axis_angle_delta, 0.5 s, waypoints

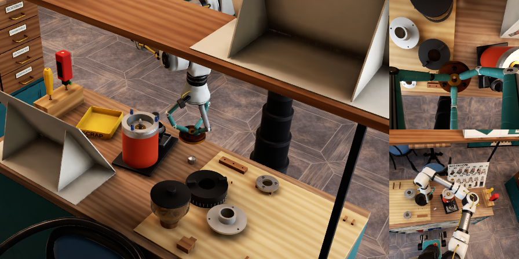R 519 -68 1010, 0 -1 -100, -46 -89 1, 25, tips 0 -16 166, 18 10 167, -17 10 167. Base. Camera 1653 625 1991, -70 -42 -58, -55 83 6

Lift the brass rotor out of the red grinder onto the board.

position: -2.5 20.0 -8.6; rotation: 0.03 -0.01 -1.00 11.6; gripper: 1.0; thumb: 0.0 1.5 -0.9; index: -2.1 -1.2 -1.3; middle: 2.1 -1.2 -1.3
base: 0.0 0.0 0.0
